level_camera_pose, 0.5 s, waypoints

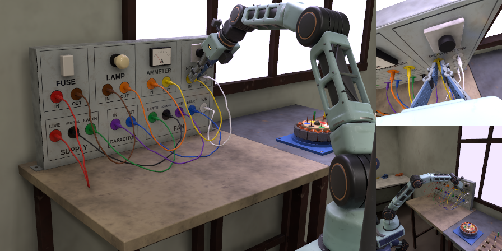R 31 282 1587, -48 70 53, 75 1 66, 11. Base. Camera 504, 1 28 96, 100 -2 0
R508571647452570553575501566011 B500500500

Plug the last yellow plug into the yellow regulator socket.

R508571646452570553575501566023
